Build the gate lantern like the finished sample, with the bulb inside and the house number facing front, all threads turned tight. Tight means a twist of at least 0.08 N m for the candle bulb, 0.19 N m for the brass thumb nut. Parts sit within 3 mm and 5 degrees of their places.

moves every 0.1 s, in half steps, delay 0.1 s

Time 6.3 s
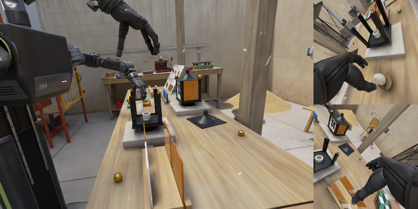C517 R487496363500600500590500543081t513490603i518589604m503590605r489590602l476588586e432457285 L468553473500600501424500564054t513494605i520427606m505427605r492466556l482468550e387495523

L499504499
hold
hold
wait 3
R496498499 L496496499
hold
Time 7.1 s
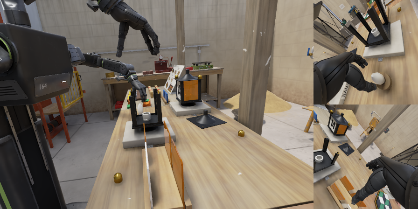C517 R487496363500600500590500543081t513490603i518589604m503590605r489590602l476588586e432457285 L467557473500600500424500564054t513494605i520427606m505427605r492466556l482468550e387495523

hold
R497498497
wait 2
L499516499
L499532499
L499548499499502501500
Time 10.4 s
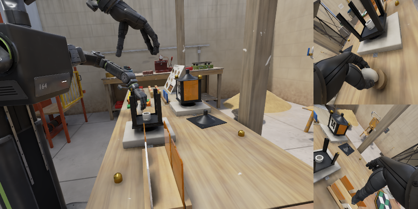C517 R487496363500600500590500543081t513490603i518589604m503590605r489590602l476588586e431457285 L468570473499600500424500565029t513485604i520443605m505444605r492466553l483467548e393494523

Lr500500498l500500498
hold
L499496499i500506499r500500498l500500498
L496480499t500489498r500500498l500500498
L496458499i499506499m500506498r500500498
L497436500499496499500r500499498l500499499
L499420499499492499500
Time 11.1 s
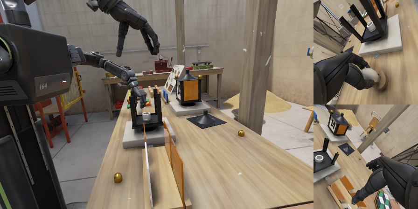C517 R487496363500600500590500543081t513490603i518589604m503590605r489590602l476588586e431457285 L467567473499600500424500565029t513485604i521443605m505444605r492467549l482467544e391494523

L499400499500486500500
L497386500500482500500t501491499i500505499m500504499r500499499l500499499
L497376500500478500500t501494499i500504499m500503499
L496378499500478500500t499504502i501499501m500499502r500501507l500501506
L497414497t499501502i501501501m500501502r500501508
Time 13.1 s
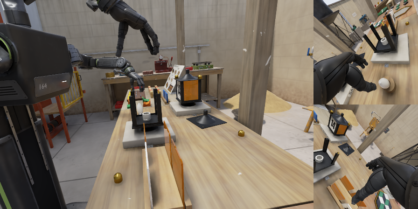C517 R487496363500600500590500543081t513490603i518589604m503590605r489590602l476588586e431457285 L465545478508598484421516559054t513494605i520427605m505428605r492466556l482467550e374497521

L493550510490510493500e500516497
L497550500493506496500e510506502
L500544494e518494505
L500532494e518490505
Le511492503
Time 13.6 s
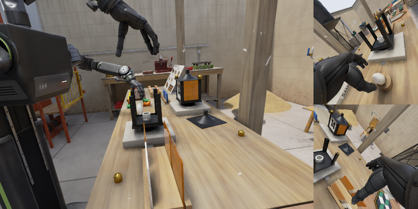C517 R487496363500600500590500543081t513490603i518589604m503590605r489590602l476588586e431457285 L465555480510597477425523562055t513494605i520427605m505428605r492466556l482467550e375499521

hold
hold
L497498497
hold
hold
L500516494
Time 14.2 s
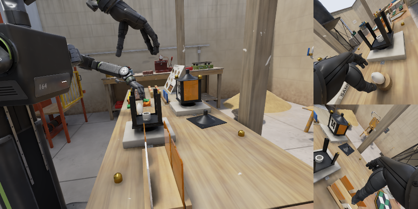C517 R487496363500600500590500543081t513490603i518589604m503590605r489590602l476588586e431457285 L465557479510597477425523562055t513494605i520427605m505428605r492466556l482467550e376498522

L503534489e528486506
L505550485e544482508
L506556483e551484507
L505554485e549490505
L503544486e545492504
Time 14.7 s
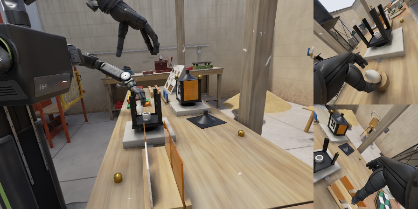C517 R487496363500600500590500543081t513490603i518589604m503590605r489590602l476588586e431457285 L466565477510597477425523562055t513494605i520427605m505428605r492466556l482467550e382495523

L500528492
L499512496503500500500
hold
Lt500498500i500503500m500503500
L499500499500500500500t500496500i500505500m500505500
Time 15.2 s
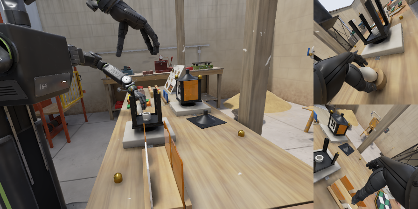C517 R487496363500600500590500543081t513490603i518589604m503590605r489590602l476588586e431457285 L466571475510597478425522562055t513494605i520427605m505428605r492466556l482467550e388494523

Li500505500m500505500
Lt500496500i500505500m500505500
Lt500496500i500505500m500505500
Lt500496500i500505500m500505500
Lt500496500i500505500m500505500
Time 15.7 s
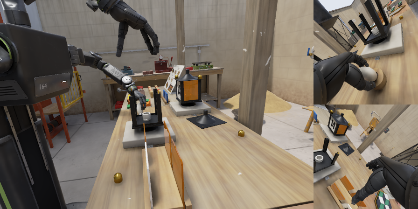C517 R487496363500600500590500543081t513490603i518589604m503590605r489590602l476588586e431457285 L466571475510597478425522562041t513489605i520435605m505435605r492466556l482467550e388494523

Lt500496500i500505500m500505500
Lt500496500i500505500m500505500
Lt500495500i500505500m500505500
Lt500495500i500505500m500505500
Lt500496499i499501499m500502499
Lt500491498i499504499m500504498r500500498l501500499
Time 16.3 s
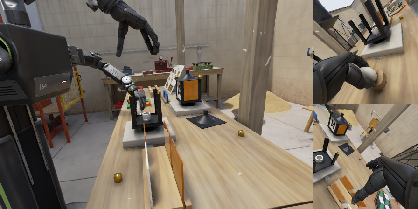C517 R487496363500600500590500543081t513490603i518589604m503590605r489590602l476588586e431457285 L467571475510597478425522562030t513484605i521442606m505442606r492466556l482467550e388494523

Lt501485496i499506498m500506497l501500498
Lt501484496i499507498m500507497r500500497
Li499508498m500508497l500500498
Lt501485497r500500498l500500498
Lr500500498
Lr500500498l500500498
hold
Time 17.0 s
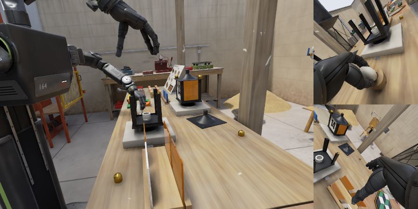C517 R487496363500600500590500543081t513490603i518589604m503590605r489590602l476588586e431457285 L466571475510597478425522562028t513483604i520442605m505442605r492466551l482467546e388494523

L499496499r500500498l500499498
L497482500
L496466501
L496450501r500499498l500499499
L496438499501498501500
L497418494507494504500
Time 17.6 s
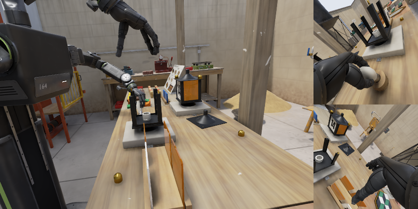C517 R487496363500600500590500543081t513490603i518589604m503590605r489590602l476588586e431457285 L466566476510597478425522562028t513483604i520442605m505442605r492466549l482466544e385494523

L497398491511488506500
L499382490515486507500r499499499
L500374489515484507500
L500372489514484509500
L500372486514482509500
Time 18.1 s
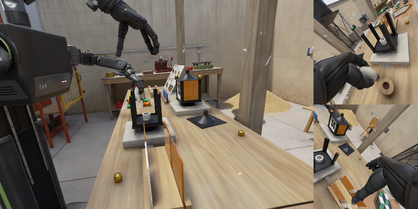C517 R487496363500600500590500543081t513490603i518589604m503590605r489590602l476588586e431457285 L466544475507599487419513558028t513483604i520442605m505442605r491465547l482465543e378491522

L502374476514478509500
L506382463514474509500
L512404446511466509500
L518430430506460506500
L523460420503456503500
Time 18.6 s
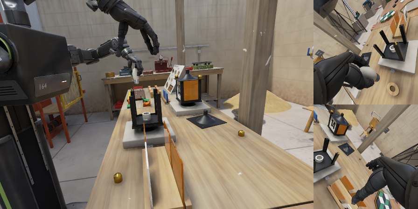C517 R487496363500600500590500543081t513490603i518589604m503590605r489590602l476588586e431457285 L467519470502600498411503545028t513483604i520442605m505442605r491465547l482465543e387488523

L524482413500456500500
L526494409499456499500e628466471
L524498407499456499500e624426456
L524498410500456500500e613388441
L524498413500456500500e602368421
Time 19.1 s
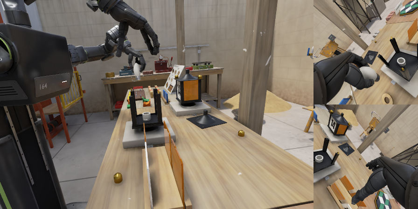C517 R487496363500600500590500543081t513490603i518589604m503590605r489590602l476588586e431457285 L473512452500600499401500514028t513483604i520442605m505442605r491465547l482465543e414482519

L526496414500454500500e594366401
L526498414501454499500e586374384
L526500414501454499500e576388371
L524508416499456499500e565406363
L517536428499460499500e555428367
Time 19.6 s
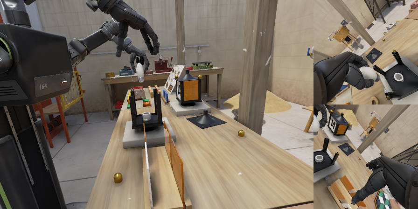C517 R487496363500600500590500543081t513490603i518589604m503590605r489590602l476588586e431457285 L479512432500600500402500479028t513483604i520442605m505442605r491465547l482465543e435453496

L512570446499464499500e546448369
L506600472500470500500e542470382
L502610490500476500500e546502409
L497600500499484499500e545528440
L497584503e542540465
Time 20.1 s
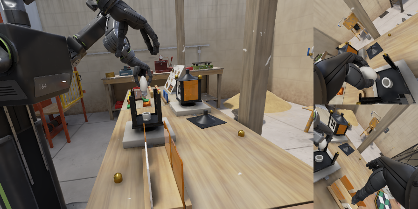C517 R487496363500600500590500543081t513490603i518589604m503590605r489590602l476588586e431457285 L483529419500600501413500450028t513483604i520442605m505442605r491465547l482465543e446443469

L497566503499496499500e533538477
L497550503
L497530500
L497512500500500500500
hold
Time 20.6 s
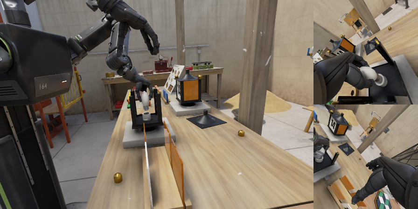C517 R487496363500600500590500543081t513490603i518589604m503590605r489590602l476588586e431457285 L483543419500600500415500447028t513483604i520442605m505442605r491465547l482465543e453450463

hold
hold
hold
L499500501
L499500504
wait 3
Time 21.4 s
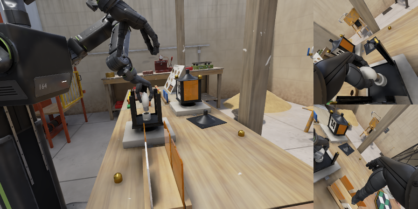C517 R487496363500600500590500543081t513490603i518589604m503590605r489590602l476588586e431457285 L483544420500600500415500447028t513483604i520442605m505442605r491465547l482465543e454450463

hold
L497500500
L496506501
L497510503
L497512503
L497512503
L496512501
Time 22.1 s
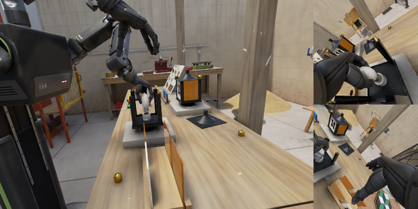C517 R487496363500600500590500543081t513490603i518589604m503590605r489590602l476588586e431457285 L482545420500600500415500447028t513483604i520442605m505442605r491465547l482465543e454451463

L497512500
L499512501
L499514501
L499514501
L497512500
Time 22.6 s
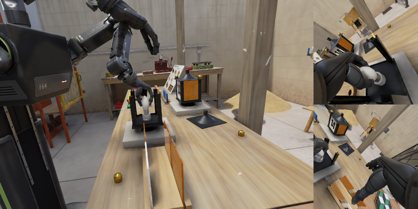C517 R487496363500600500590500543081t513490603i518589604m503590605r489590602l476588586e431457285 L482548420500600500415500447028t513483604i520442605m505442605r491465547l482465543e456453462

L497510500
hold
L499498501
hold
Lt502485497r500499500
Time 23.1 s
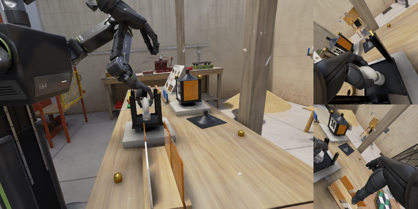C517 R487496363500600500590500543081t513490603i518589604m503590605r489590602l476588586e431457285 L482550420500600500415500447028t513482604i520442605m505442605r491465547l482465543e456455462

hold
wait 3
L499500501500504500500t502483496i499509498
L499500501500526500500
L499500501500554500500
L497500500499590501500e478524599
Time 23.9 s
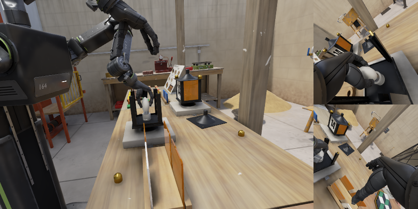C517 R487496363500600500590500543081t513490603i518589604m503590605r489590602l476588586e431457285 L482550420500600500414500449028t513483604i521442605m505443605r491464547l482465543e456454463

L496500501499614501500e466560646
L496500501499628499500e450584665
L496500504499632499500e438586649
L494500503499632499500e440564611
L493500501497630500500e461512552
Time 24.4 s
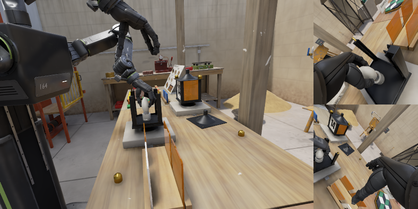C517 R487496363500600500590500543081t513490603i518589604m503590605r489590602l476588586e431457285 L482550420499600500403499522028t513482604i521441605m505442605r491464547l482465543e448466491

L494500500496608499500t501486497i498512497m499511497
L499498501496582499500e503454475
L501498501497562497500
L500498500499556499500e501556524
L497500503500564500500e501598535
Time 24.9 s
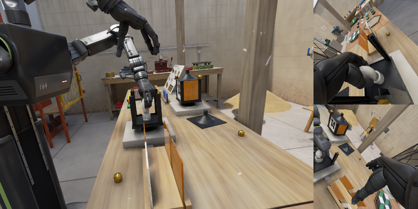C517 R487496363500600500590500543081t513490603i518589604m503590605r489590602l476588586e431457285 L483550420500600501456499590027t514481604i521440605m504441605r491464547l482465543e443464495

L496500504499588501500
L496498504499614501500
L496498504497630503500
L494498503497628503500e558540436
L494498503497612503500
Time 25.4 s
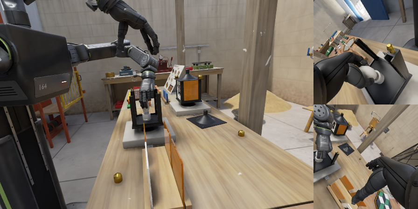C517 R487496362500600500590500543081t513490603i518589604m503590605r489590602l476588586e431457285 L483550420501600501526499597027t514480604i521440605m504441606r491464547l482465543e447483497

L496496504500584503500t500492498i498508498m501507498e542500440
L496490504500546503500t501498500i500502500m500502500
L496484504501510501500t501500500i500499500m500499500
L497484503501474501500t501501500i500498500
L497490503500442500500t501502500i500498500m500499499
